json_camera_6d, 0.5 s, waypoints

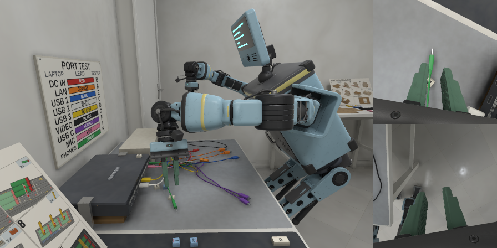R 29 -140 1315, 0 97 23, -33 -22 92, 23. L -44 172 624, 9 99 -10, -98 7 -19, 19. Base. Camera 398, -3 -97 -25
{"right": {"position": [0.029, -0.140, 1.315], "rotation": [-0.942, 0.075, -0.326, -0.335, -0.221, 0.916], "gripper": 0.023}, "left": {"position": [-0.044, 0.172, 0.624], "rotation": [0.180, -0.120, -0.976, -0.979, 0.074, -0.189], "gripper": 0.019}, "base": [0.000, 0.000, 0.000]}

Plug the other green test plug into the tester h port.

{"right": {"position": [0.029, -0.141, 1.315], "rotation": [-0.942, 0.075, -0.326, -0.335, -0.221, 0.916], "gripper": 0.023}, "left": {"position": [-0.037, 0.234, 0.629], "rotation": [0.293, 0.026, -0.956, -0.952, 0.103, -0.289], "gripper": 0.019}, "base": [0.000, 0.000, 0.000]}
